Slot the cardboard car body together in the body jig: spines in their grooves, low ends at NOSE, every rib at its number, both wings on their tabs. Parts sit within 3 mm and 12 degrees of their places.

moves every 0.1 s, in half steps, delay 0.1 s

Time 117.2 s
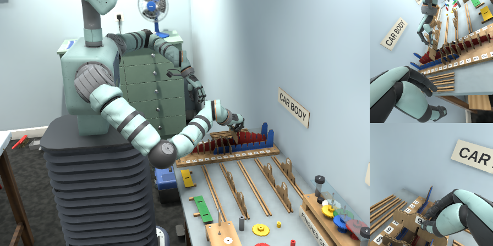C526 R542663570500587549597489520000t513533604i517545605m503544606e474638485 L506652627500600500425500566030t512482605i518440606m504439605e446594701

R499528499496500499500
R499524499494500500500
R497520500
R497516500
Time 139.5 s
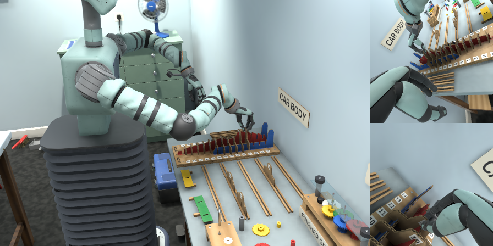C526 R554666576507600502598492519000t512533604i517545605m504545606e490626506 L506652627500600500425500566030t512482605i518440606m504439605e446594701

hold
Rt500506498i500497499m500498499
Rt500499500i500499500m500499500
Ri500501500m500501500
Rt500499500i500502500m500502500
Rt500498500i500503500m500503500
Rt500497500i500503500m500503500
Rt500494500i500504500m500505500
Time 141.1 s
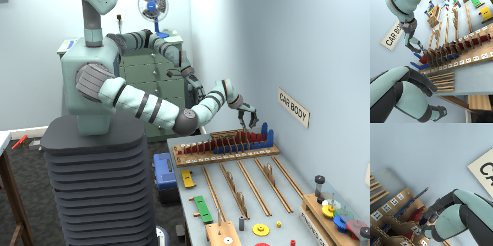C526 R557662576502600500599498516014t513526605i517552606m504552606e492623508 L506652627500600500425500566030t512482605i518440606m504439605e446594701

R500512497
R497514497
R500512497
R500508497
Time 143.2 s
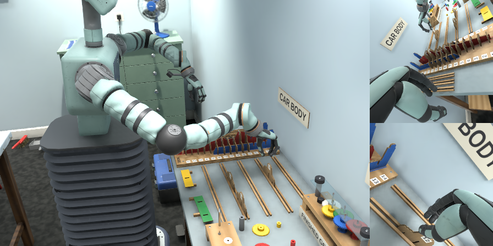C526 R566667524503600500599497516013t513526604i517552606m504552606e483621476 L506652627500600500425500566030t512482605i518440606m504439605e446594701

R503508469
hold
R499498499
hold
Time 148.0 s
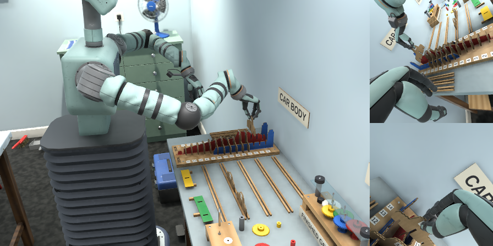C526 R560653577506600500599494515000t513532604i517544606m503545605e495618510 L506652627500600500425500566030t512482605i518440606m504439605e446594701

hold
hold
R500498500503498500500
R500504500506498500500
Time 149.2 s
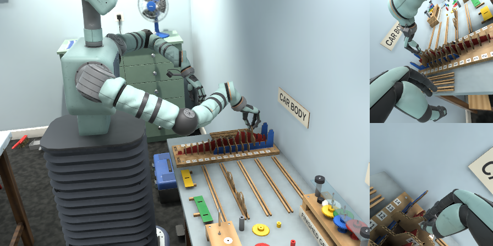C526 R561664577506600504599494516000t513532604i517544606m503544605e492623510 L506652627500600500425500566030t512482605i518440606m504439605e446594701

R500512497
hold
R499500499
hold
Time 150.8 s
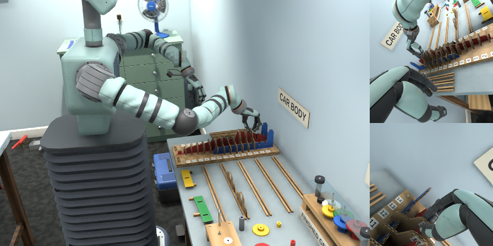C526 R561667577506600504599494516011t512527604i518551606m503551605e492623510 L506652627500600500425500566030t512482605i518440606m504439605e446594701

R504480499497500503500
R508482497496500504500
R513490499496500504500
R513498499497500506500
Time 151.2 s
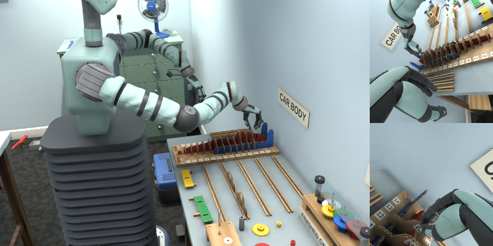C526 R562664577503600502599497516012t512527604i518552606m503552605e493621512 L506652627500600500425500566030t512482605i518440606m504439605e446594701

R507506499499500504500
R500512497
R497514497
R497512497
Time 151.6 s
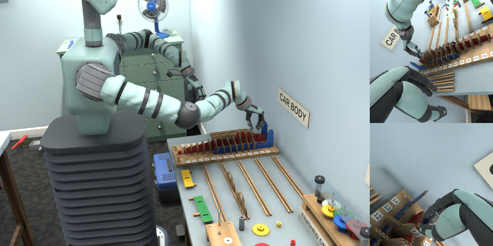C526 R564666577500600500599500516013t512527604i518552606m503552605e494620514 L506652627500600500425500566030t512482605i518440606m504439605e446594701

R499508499
hold
R499506499
Rt501498501
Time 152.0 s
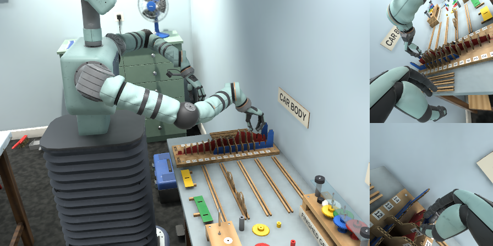C526 R564667577500600500599500516012t512528604i518552606m503552605e494620515 L505652627500600500425500566030t512482605i518440606m504439605e446594701

hold
hold
R493490482t502498501
R487478462t502497501
R479480434t500499500
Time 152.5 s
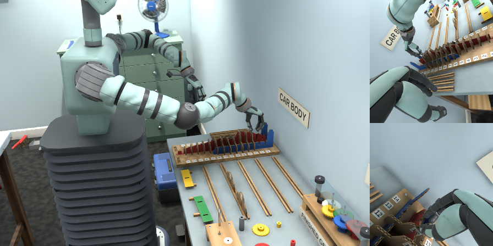C526 R564666576500600500599500516013t513527605i518552606m503552605e493620513 L506652627500600500425500566030t512482605i518440606m504439605e446595701

R470492408
R466500395t499501499
R467504394499500499500e467504403
R468506395e464498405
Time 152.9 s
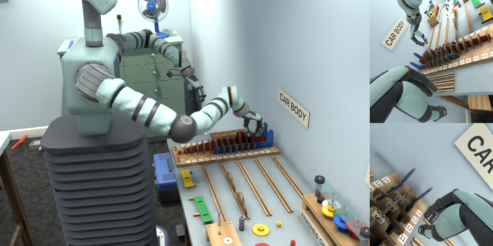C526 R558665558501600501599499516014t513526605i518552606m503552605e489623494 L506652627500600500425500566030t512482605i518440606m504439605e446594701

R468506395500500500500e457496410
R468504395
R468504395
R468504395500500500500
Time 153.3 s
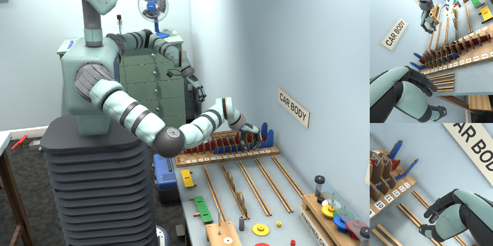C526 R552666535502600500599498516013t513526604i518552606m503552605e480622473 L506652627500600500425500566030t512482605i518440606m504439605e446594701

R468504395
R468504398
R468504398
R468504398499500499500
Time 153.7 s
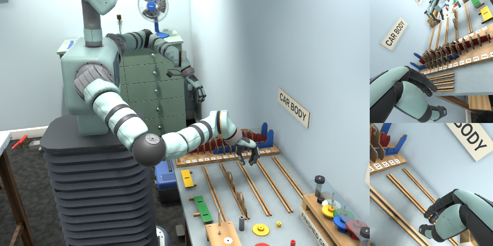C526 R545668512502600500599498516013t513526604i518552606m503552605e467618457 L506652627500600500425500566030t512482605i518440606m504439605e446594701

R468504398
R470504408
R476504422
R483506444
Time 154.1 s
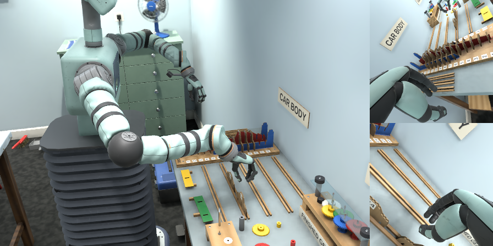C526 R539669490503600500599497516013t513526604i518552606m503552605e454609446 L506652626500600500425500566030t512482605i518440606m504439605e446594701

R490506465
R494502486
R497498497501500499500
hold
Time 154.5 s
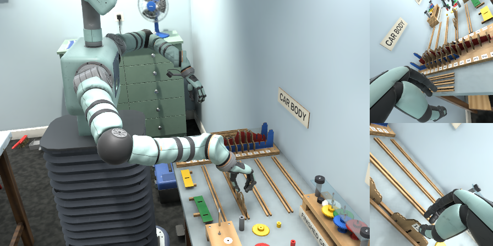C526 R537671481503600500599497516013t513526604i518552606m503552605e450606443 L506652626500600500425500566030t512482605i518440606m504439605e446594701

hold
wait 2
R497498503
R499498504
hold
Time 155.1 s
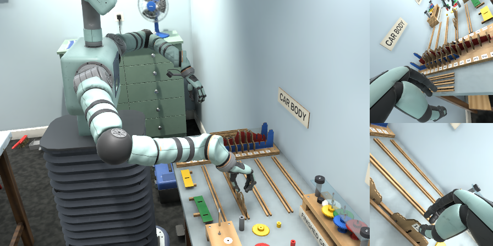C526 R537671481504600501599496516013t513526604i518552606m503552605e450606443 L506652626500600500425500566030t512482605i518440606m504439605e446594701

hold
hold
R497508500
R496520499499502501500
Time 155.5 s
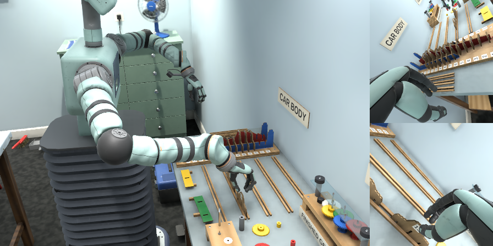C526 R537671481504600501599496516013t513526604i518552606m503552605e450606443 L506652626500600500425500566030t512482605i518440606m504439605e446594701

R496520499
R497514500t500502500i500496499m500497500
R497506500t500504500i500494499m500495500
Ri500494500m500495500
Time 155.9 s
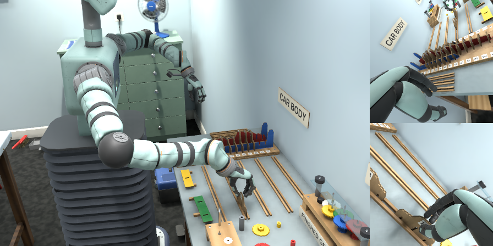C526 R536676481503600500599497515010t513527604i518550605m503550605e450609444 L506652626500600500425500566030t512482605i518440606m504439605e446594701

Rt500504500i500496500m500495500
Rt500504500i500495500m500495500
Rt500504500m500495500
Rt500502499i500498499m500499499
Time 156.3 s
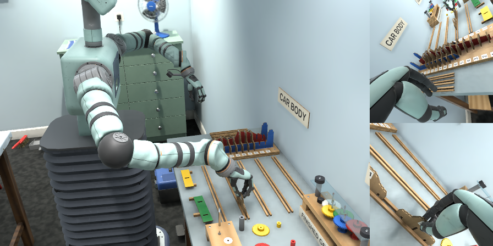C526 R536676481503600500599497515002t513531604i518545606m503545606e450609444 L506652626500600500425500566030t512482605i518440606m504439605e446594701

Rt501507497i500497498m500499498
R499494501t501511496i499495497m500498498
R501476510
R506458525i499494498m501496499
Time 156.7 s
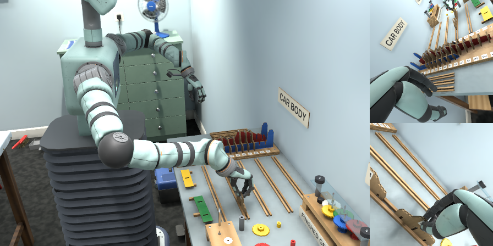C526 R536675481503600500599497515000t513532604i518544605m503545605e450609444 L506652626500600500425500566030t512482605i518440606m504439605e446594701

R516458555m501496498
R524466583i500493497
R530472595500500497500
R530474597
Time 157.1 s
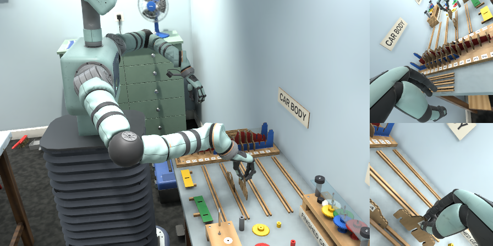C526 R541667495503600500599497515000t513532604i518544605m504544605e456610447 L506652626500600500425500566030t512482605i518440606m504439605e446594701

R527476597
R527474595
R527474595
R527474595e561510563
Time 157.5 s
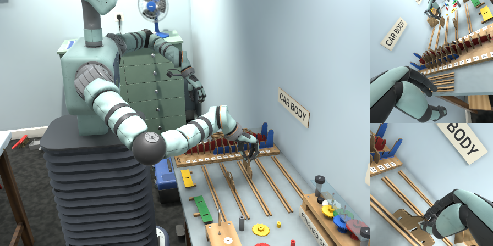C526 R548662517504600500599496515000t513532604i518544605m504544605e469617458 L506652626500600500425500566030t512482605i518440606m504439605e446594701

R529476596e560506568
R530476595500500497500
R529474593
R527474595
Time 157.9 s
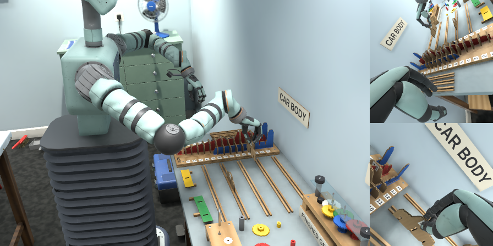C526 R554658535504600500599496515000t513532604i518544605m504544605e482619473 L506652627500600500425500566030t512482605i518440606m504439605e446594701

R527474595501498499500
R527476595
R527484595503500497500
R527490592
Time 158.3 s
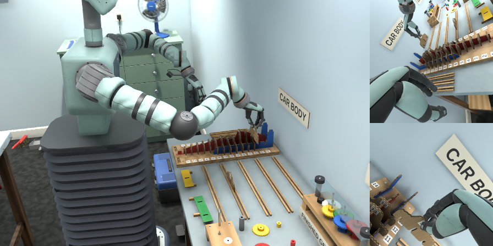C526 R561653560505600500599495516000t513532604i518544605m504544605e492618492 L506652627500600500425500566030t512482605i518440606m504439605e446594701

R526500582
R520512568
R511518540
R504520516
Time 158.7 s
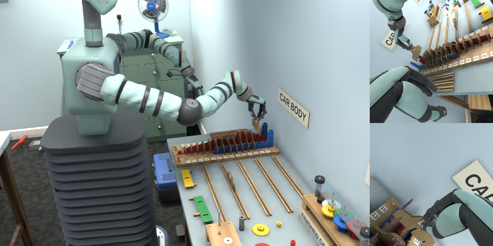C526 R566654576505600501599495515000t513532604i518544605m504544605e496616512 L506652627500600500425500566030t512482605i518440606m504439605e446594701

R500514503
hold
hold
hold
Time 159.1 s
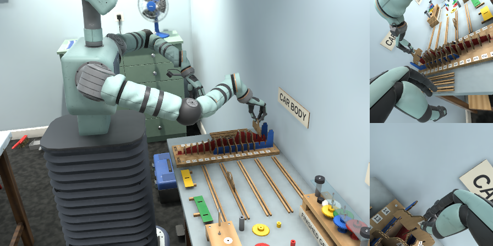C526 R567657579506600501599494515000t513532604i518544605m504544605e495616515 L506652627500600500425500566030t512482605i518440606m504439605e446594701

hold
hold
R497496494
R499496493
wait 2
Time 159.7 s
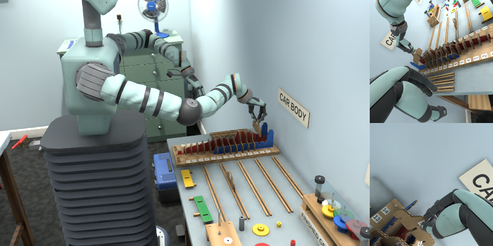C526 R567657578506600501599494515000t513532604i518544605m504544605e495616514 L506652627500600500425500566030t512482605i518440606m504439605e446594701

hold
R499500499499498499500
R499504499496498499500
R497516497
R497526497
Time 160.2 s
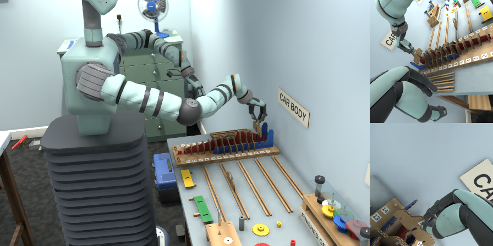C526 R567658578506600500598494516000t513532604i518544605m504544605e495616515 L506652627500600500425500566030t512482605i518440606m504439605e446594701

R497528497
R497526497
R499524499t502509497i499495499
R499520499
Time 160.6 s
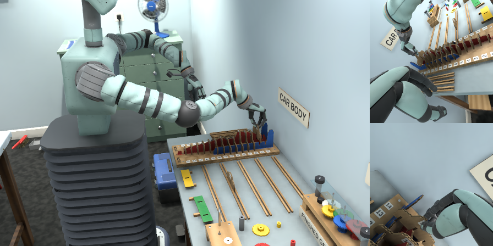C526 R567663578506600499598494516000t513532604i518544605m504544605e494619516 L506652627500600500425500566030t512482605i518440606m504439605e446594701

R497516497e500500503
R497516497i500493497m500497499
R500510497
hold
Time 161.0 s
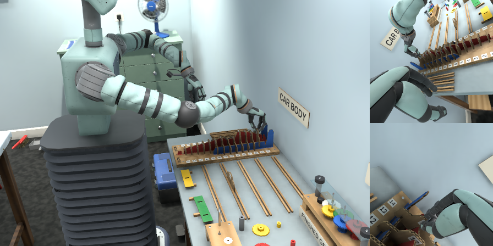C526 R567669578506600499598494516000t514532604i517544605m504544605e494620516 L506652627500600500425500566030t512482605i518440606m504439605e446594701

R497504497
hold
hold
R499498499
hold
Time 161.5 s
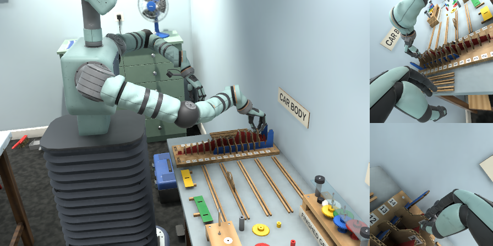C526 R567669578507600499598494516000t514532604i518544605m504544605e494620517 L506652627500600500425500566030t512482605i518440606m504439605e446594701

Rt500510497i499494498m500498499
hold
R499496499
hold
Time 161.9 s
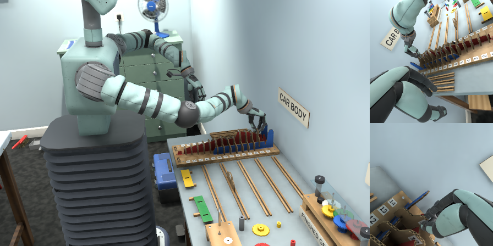C526 R567669578506600499598494516000t514532604i518545605m504544605e494620517 L506652627500600500425500566030t512482605i518440606m504439605e446594701

hold
R497498497
R497496497
R499496499
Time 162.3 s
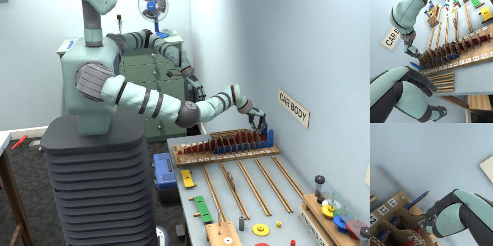C526 R567668578506600499598494516000t513532604i518545606m504544605e494620517 L506652627500600500425500566030t512482605i518440606m504439605e446594701

hold
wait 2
R497502497t500505498i500496498m500498499
R497506497t500501500i500499500m500499500
Rt500499500i500501500m500501500
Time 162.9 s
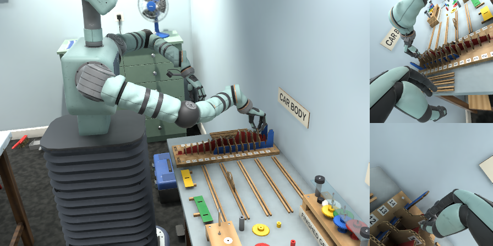C526 R567668578506600499598494516000t513532604i518545606m504544605e494620517 L506652627500600500425500566030t512482605i518440606m504439605e446594701

R497504497t500498500i500502500m500502500
Rt500498500i500502500m500503500
Rt500497500i500503500m500503500
Rt500495500i500505500m500505500
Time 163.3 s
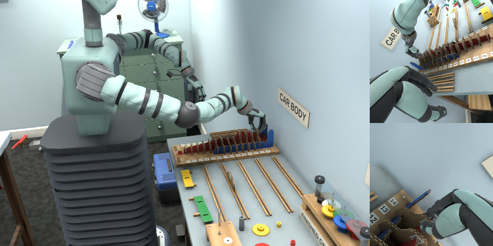C526 R567670578506600499598494516004t513531604i518547606m503546605e494620517 L506652627500600500425500566030t512482605i518440606m504439605e446594701

R497494497t500494500
R497484497t499494500m500503500
R499472499t499494501
R504474499500500503500t499499501
